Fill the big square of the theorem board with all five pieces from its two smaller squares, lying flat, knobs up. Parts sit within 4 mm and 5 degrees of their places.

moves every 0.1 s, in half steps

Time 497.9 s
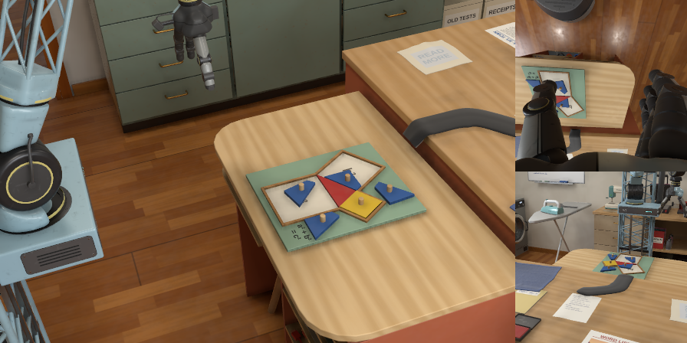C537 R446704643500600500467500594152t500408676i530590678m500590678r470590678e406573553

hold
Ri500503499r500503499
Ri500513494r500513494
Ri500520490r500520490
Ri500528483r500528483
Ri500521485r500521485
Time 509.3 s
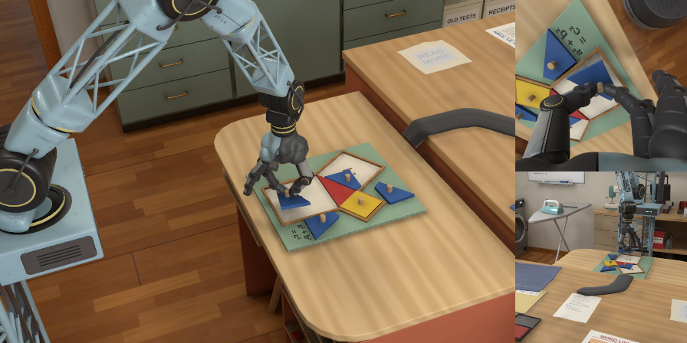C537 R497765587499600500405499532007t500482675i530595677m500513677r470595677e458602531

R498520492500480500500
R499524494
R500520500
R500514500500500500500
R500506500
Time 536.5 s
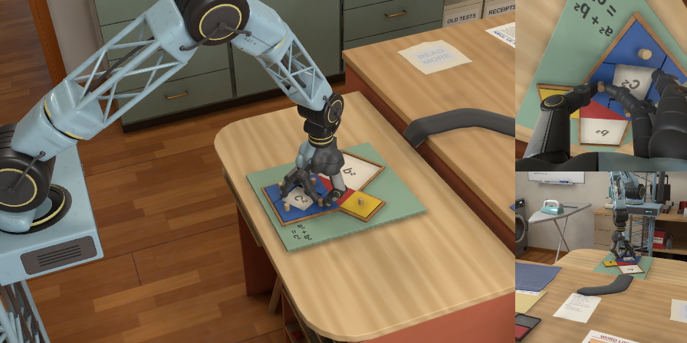C537 R519775588499600501419498559010t500482675i530594676m500516678r470595676e469615535

R500496500t500500499m500500499
R500494500t500499500i500502499m500501500r500502499
R500488500t500495500i500504498m500505500r500504498
R500482500t500489500i500517491m500510500r500516491
R503474499t500488500i500520489m500512500r500519489
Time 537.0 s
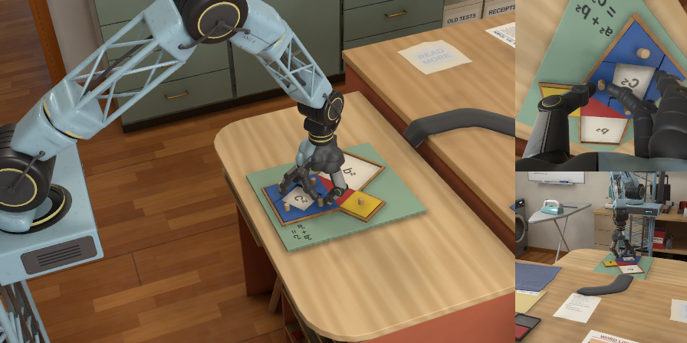C537 R519773588499600501419498559016t500479675i530597675m500519677r470598675e468614534

R507468500t500491501i500516490r500519488
R523470498i500513490m500504501r500514489
R545480497i500510492r500510492
R570490496498500499500
R584498496i500504497
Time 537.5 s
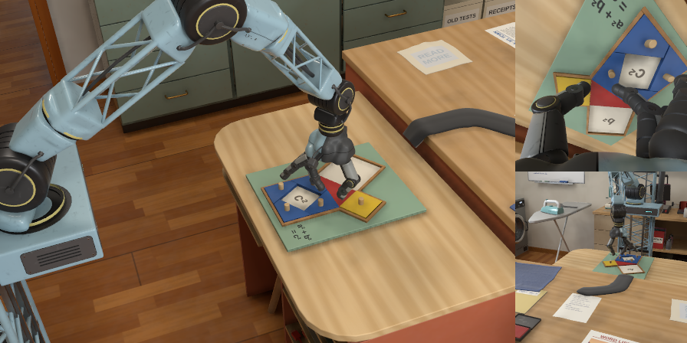C537 R525767588499600501419498559037t500469676i530621659m500530678r470623659e468615532

R586500497i500502498r500501499
R577504496499500497500i500502499
R557506497
R532508500
R512508501
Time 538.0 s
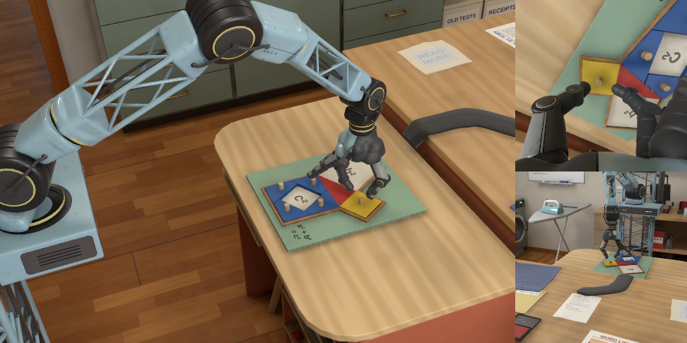C537 R544768587500600500419500559037t500469676i530625657m500529678r470625657e474624532

hold
hold
hold
hold
hold
R500510500t500504500m500496500
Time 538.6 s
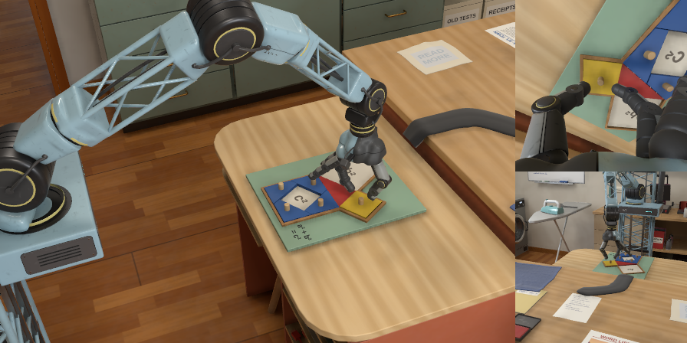C537 R544768587500600500419500559037t500469676i530625657m500529678r470625657e474624532

R500520500t500507500m500492500
R500528500t500510500m500490500
R500526500t500512500m500489500
R500520500t500502499m500496498
R501512498t500508497i500497503m500487495r500496504
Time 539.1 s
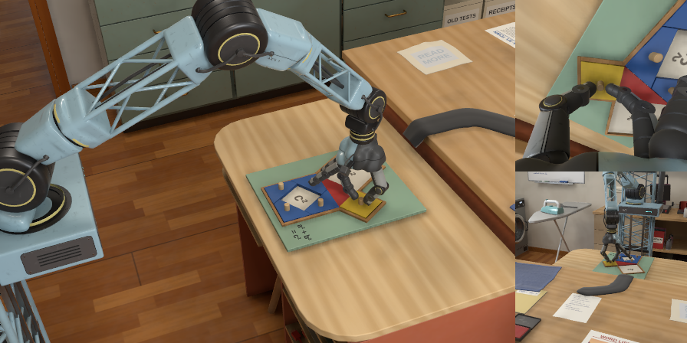C537 R544774587500600500419500559014t500480676i530625657m500517678r470625657e476628533

Rt500502500i500499500m500497500r500500499
Rt500500501i500500499m500502502r500501499
Rt500504499i500499501m500493498r500499501
Rt500512495i500495504m500481491r500494505
Rt500517492i500492506m500475487
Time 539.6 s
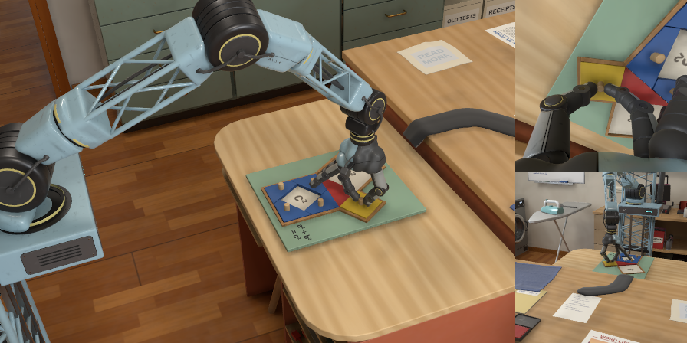C537 R544774587500600500419500559009t500482675i530622659m500514677r470622659e476628533

R500500500i500492506r500492506
Rt500517493i500492506m500475488r500492506
R500498500i500492505r500492506
R500486500i500492505r500492505
R500472500i500492505r500492505
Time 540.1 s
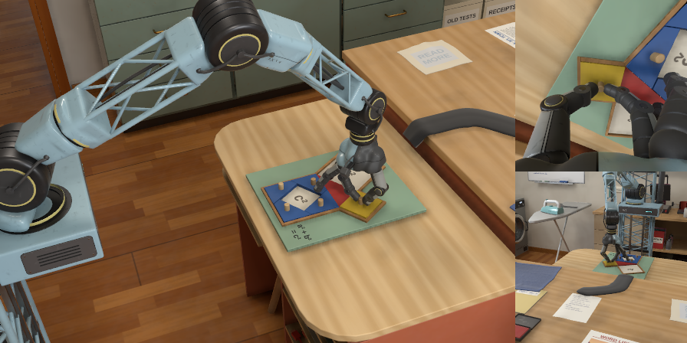C537 R544774587500600500419500559007t500483675i530610668m500514677r470611668e476627533

R497458501i500492505r500492505
R489454502i500492504r500492505
R464460510504500501500i500492504r500492504
R437472515509500501500i500493504
R409488521512500503500
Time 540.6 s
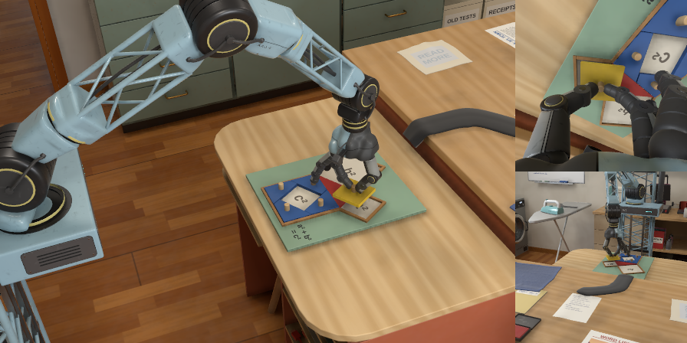C537 R538764589500600503419499559007t500483675i530597675m500514677r470598675e471618530

R392496524513500502500r500497501
R385500528515500503500
R386500530515500503500
R407506524512500503500
R431512516511498502500
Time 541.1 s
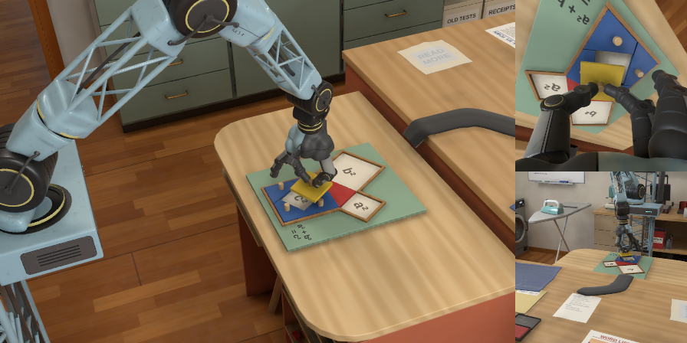C537 R511764595499599514420491559007t500483675i530595677m500514677r470595676e464607528

R460518509
R484520502503500502500
R497518501
R500512500
R500506500
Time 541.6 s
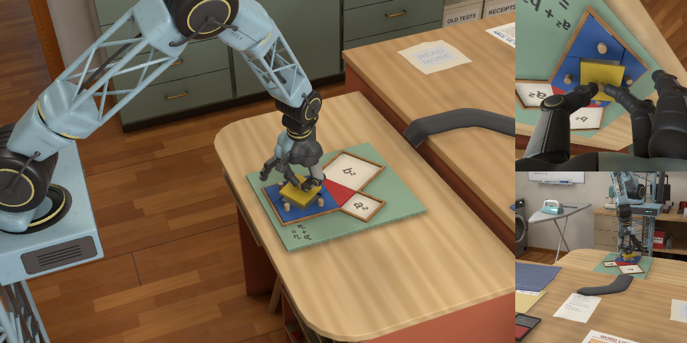C537 R506768597498598517419489558007t500483675i530595677m500514677r470595676e464609528

hold
hold
hold
hold
R500504500502500501500
R501508498
